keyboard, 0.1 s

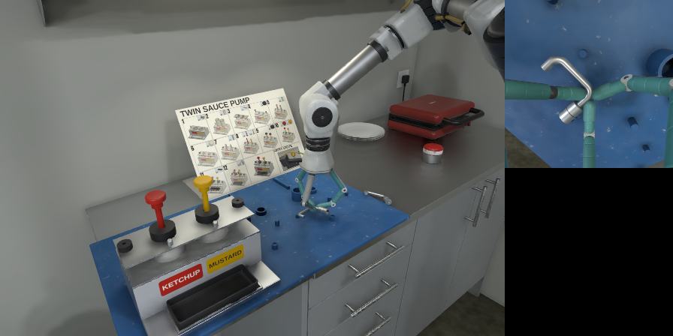R 143 514 747, 0 100 0, 50 0 87, 7, tips 0 -11 167, 9 6 167, -7 5 166. Base. Camera 525, -2 43 90, 100 6 0

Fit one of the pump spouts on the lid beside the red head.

> a1 r3 x7
